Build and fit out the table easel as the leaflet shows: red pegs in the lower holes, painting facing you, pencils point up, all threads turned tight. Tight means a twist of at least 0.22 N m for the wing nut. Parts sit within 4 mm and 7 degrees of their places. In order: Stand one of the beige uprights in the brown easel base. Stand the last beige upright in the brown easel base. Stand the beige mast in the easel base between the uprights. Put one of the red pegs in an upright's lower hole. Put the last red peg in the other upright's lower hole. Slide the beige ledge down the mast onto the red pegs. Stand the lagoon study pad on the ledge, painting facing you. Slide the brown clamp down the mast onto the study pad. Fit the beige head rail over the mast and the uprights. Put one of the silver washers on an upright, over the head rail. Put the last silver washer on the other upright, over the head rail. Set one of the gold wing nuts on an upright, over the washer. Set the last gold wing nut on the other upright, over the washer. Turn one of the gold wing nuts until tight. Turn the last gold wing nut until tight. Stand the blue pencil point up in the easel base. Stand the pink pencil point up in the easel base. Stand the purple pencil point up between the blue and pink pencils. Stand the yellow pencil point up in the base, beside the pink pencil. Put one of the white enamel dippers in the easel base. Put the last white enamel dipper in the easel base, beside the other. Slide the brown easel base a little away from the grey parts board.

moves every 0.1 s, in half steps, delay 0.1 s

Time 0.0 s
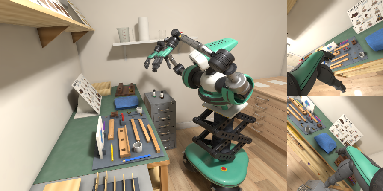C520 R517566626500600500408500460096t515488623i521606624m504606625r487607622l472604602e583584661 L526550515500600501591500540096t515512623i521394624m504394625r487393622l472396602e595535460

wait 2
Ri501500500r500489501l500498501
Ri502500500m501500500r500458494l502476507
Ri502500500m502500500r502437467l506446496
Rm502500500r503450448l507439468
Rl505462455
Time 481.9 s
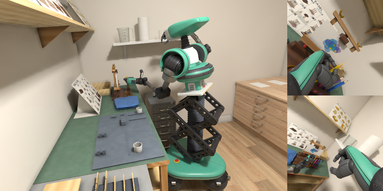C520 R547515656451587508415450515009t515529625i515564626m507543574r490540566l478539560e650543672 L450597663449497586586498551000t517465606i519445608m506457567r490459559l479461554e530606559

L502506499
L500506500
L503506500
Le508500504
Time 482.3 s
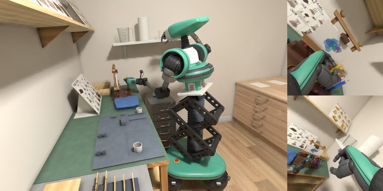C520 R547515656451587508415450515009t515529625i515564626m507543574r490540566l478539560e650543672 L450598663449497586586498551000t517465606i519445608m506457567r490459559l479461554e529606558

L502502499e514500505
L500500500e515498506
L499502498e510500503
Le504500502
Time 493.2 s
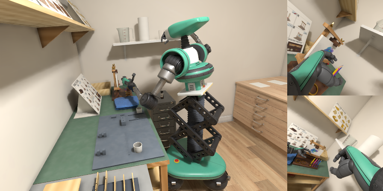C520 R547515656451587508415450515009t515529625i515564626m507543574r490540566l478539560e650543672 L460591631528511595591530470058t515490624i524416626m506417626r490460566l479461559e500598498

L529492398489540543500t499500500i500500499m500501500r499500500l500500501
L529494401490540540500t500496500i500502500m500504500l500499500e506460428
L528496404490540540500t500501500i499500500m500501500r500500501l500500501
L528502407491540542500t500501500i500500501
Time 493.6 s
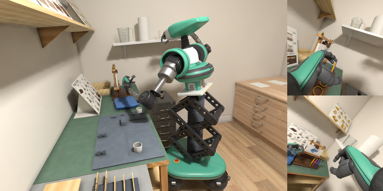C520 R547515656451587508415450515009t515529625i515564626m507543574r490540566l478539560e650543672 L467590613544526586572548449054t515487625i524418625m506418625r490460566l479461559e501591485

L526502408492540543500
L525506409491540542500
L523506410491540542500i500500499
L521508414491540539500
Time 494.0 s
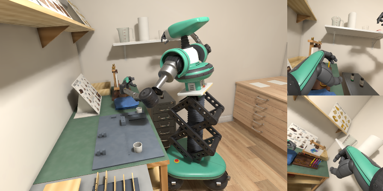C520 R547515656451587508415450515009t515529625i515564626m507543574r490540566l478539560e650543672 L473592594554546571540560431054t515488624i524418626m506418625r490460566l478461560e502583475

L519510416491542539500
L519514416490542540500
L519516418491542542500e499458478
L519518421490542540500e498462484
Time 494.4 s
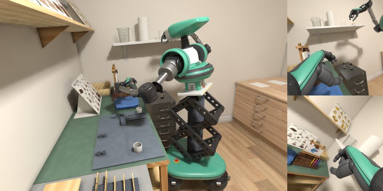C520 R547515656451587508415450515009t515529625i515564626m507543574r490540566l478539560e650543672 L477595577555565552502561421054t515488624i524418625m506418625r490460566l478461560e501573469

L517520422490542540500
L515522424490542540500
L515526426489542538500
L512528429489542538500
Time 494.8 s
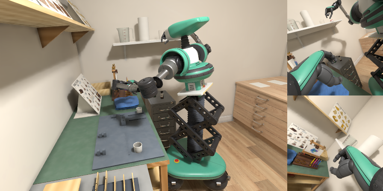C520 R547515656451587508415450515009t515529625i515564626m507543574r490540566l478539560e650543672 L481600559544584531460550423054t515488624i524418625m506418625r490460566l478461560e501561465

L511530432489542538500
L511532434489540538500
L508536437487540537500
L505538444487538537500
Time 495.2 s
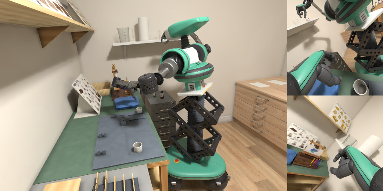C520 R547515656451587508415450515009t515529625i515564626m507543574r490540566l478539560e650543672 L483606547529594516432532434054t515488624i524418625m506418625r490460566l478461560e503559463

L503538453488536534500
L503534463489530528500
L500530473490524523500
L500524483493518518500
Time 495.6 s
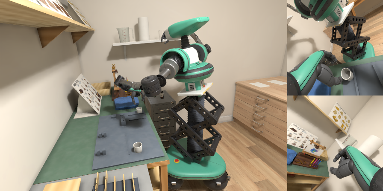C520 R547515656451587508415450515009t515529625i515564626m507543574r490540566l478539560e650543672 L483614536507600503412508453054t515488624i524418625m506418625r490460566l478461560e506562461

L500516490497512512500
L499508496498506507500
hold
L500500500
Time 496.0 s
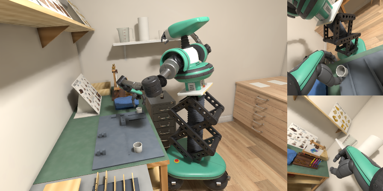C520 R547515656451587508415450515009t515529625i515564626m507543574r490540566l478539560e650543672 L483617534500600500409500459054t515488624i524418625m506418625r490460566l478461560e507562461

hold
hold
L500508500
L499516498500502500500
L499526498
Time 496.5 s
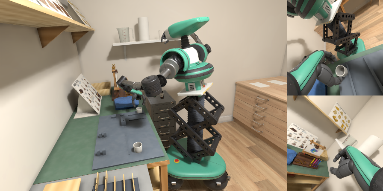C520 R547515656451587508415450515009t515529625i515564626m507543574r490540566l478539560e650543672 L483619534500600500409500460054t515488624i524418625m506418625r490460566l478461560e506561461

L499528498
L499528498
L499524498
L500520500
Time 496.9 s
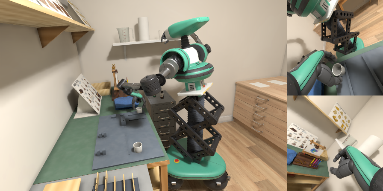C520 R547515656451587508415450515009t515529625i515564626m507543574r490540566l478539560e650543672 L483624534500600500408500460054t515488624i524418625m506418625r490460566l478461560e505560462

L500514500
hold
L500502500
hold
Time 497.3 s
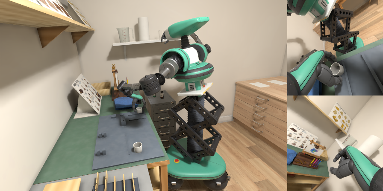C520 R547515656451587508415450515009t515529625i515564626m507543574r490540566l478539560e650543672 L483626534500600500408500460054t515488624i524418625m506418625r490460566l478461560e504560462

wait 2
Lt500495500i500505500m500505500
hold
Li500505500m500505500
Lt500496500i500505500m500505500
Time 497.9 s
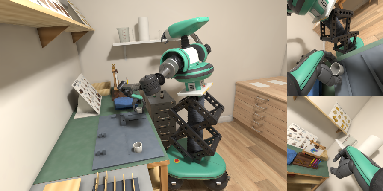C520 R547515656451587508415450515009t515529625i515564626m507543574r490540566l478539560e650543672 L483626534500600500408500460048t515485625i524422625m506422625r490460566l478461560e504560462

Lt500496500m500505500
Lt500496500i500504500m500505500
Lt500496500i500504500m500505500
Lt500501500i500504501m501500500
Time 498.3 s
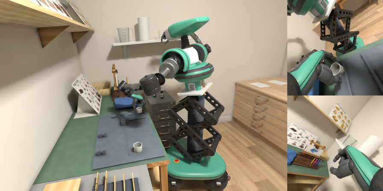C520 R547515656451587508415450515009t515529625i515564626m507543574r490540566l478539560e650543672 L483626534500600500408500460038t515481625i524427625m506427626r490460566l478461560e504560462

Li500504501
Lt500494499i500500499m500503499r500500499
Lt501488498i500501499m500505499r500500497l501500498
Lt501491499i500500499
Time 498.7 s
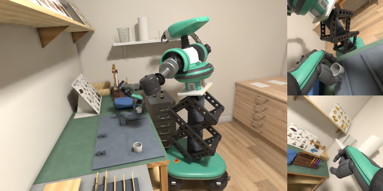C520 R547515656451587508415450515009t515529625i515564626m507543574r490540566l478539560e650543672 L483626534500600500408500460038t515482625i524429626m507428625r490460566l478461560e504560462

L500496500t500492499i499503500r500500497l501500497
L500488500t500492499m499505499r500500497
L500478500r500500497l500500497
L500470500i500503499r500500497
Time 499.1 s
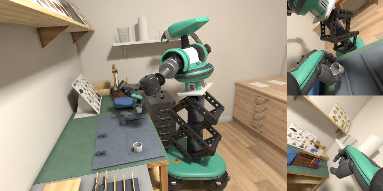C520 R547515656451587508415450515009t515529625i515564626m507543574r490540566l478539560e650543672 L482625534500600500408500460036t515480624i524428626m506428626r490460562l479461557e505560462

L500464500
L500462500r500499497l501499498
L500466500
L501474502
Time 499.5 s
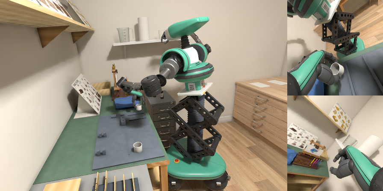C520 R547515656451587508415450515009t515529625i515564626m507543574r490540566l478539560e650543672 L482619534500600500408500460036t515480624i524428625m506428626r490460559l479460554e506562461

L503482500r499499499l500499499
hold
hold
Lm501505498r500499499l500499499
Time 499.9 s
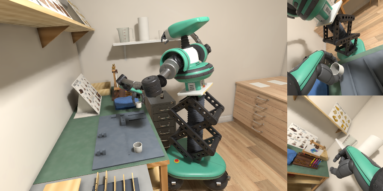C520 R547515656451587508415450515009t515529625i515564626m507543574r490540566l478539560e650543672 L483615534500600500408500460036t515480624i524428625m506428626r490459557l479459552e507562461

hold
hold
L492498503505494496500
L486496508510486493500
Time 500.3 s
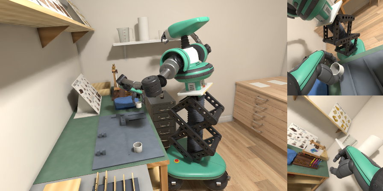C520 R547515656451587508415450515009t515529625i515564626m507543574r490540566l478539560e650543672 L483615534500600500408500460036t515480625i524429625m507428625r490458557l478458552e507562461

L476492515516474488500
L471490522522464486500
L462490533530454480500
L453490545538446477500t499491499
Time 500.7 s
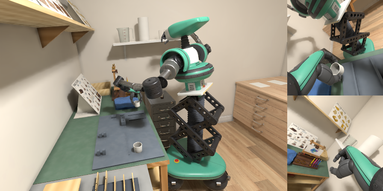C520 R547515656451587508415450515009t515529625i515564626m507543574r490540566l478539560e650543672 L478613538507599513419514443036t515480625i524429625m507428625r490458557l478458552e509567461

L446488555542444476500t499490498i499504499m499506498r500499499
L447486562542442476500t500489498
L445484571544442475500m500507498
L443482580544442475500t501488498
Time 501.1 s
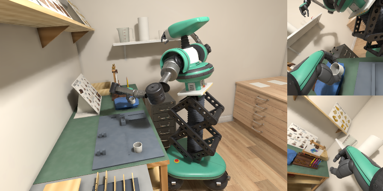C520 R547515656451587508415450515009t515529625i515564626m507543574r490540566l478539560e650543672 L468611550513589544450544425036t515480624i523429625m506428625r490457556l478458551e513577464

L439478588544444475500
L437474592544442475500
L433466595542440476500e521574552
L433460597540440477500
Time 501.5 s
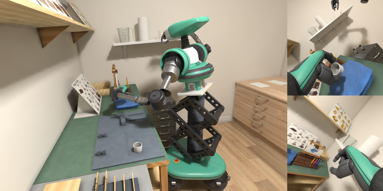C520 R547515656451587508415450515009t515529625i515564626m507543574r490540566l478539560e650543672 L454605569504570571490571431036t515480625i523429625m507428625r490457556l478458551e515591472

L435446596540440477500
L437438592539438479500
L442426583538436477500
L449416575535436477500
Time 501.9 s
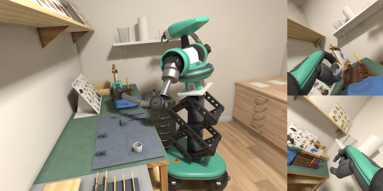C520 R547515656451587508415450515009t515529625i515564626m507543574r490540566l478539560e650543672 L440594588481550585527585455036t515480625i523429625m507428625r490457556l478458551e515600483

L463408560534436475500
L473406548531436474500e430458510
L491416534524436469500
L507432530516438461500
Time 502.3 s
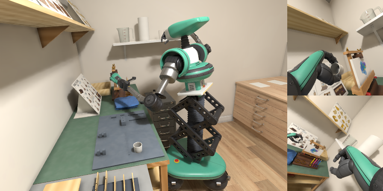C520 R547515656451587508415450515009t515529625i515564626m507543574r490540566l478539560e650543672 L432578598457538582551585488036t515480625i523429625m507428625r490457556l478458551e506595484

L533464535498448454500
L559500546479462448500
L574536559459486451500
L577560567446508458500
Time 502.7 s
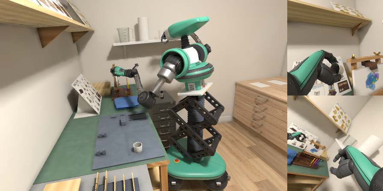C520 R547515656451587508415450515009t515529625i515564626m507543574r490540566l478539560e650543672 L438572606445557561577563511036t515480625i523429625m507428625r490457556l478458551e496597505

L573574568441526467500e471486569
L568578564441536474500
L557578557443544480500
L551578555445550483500
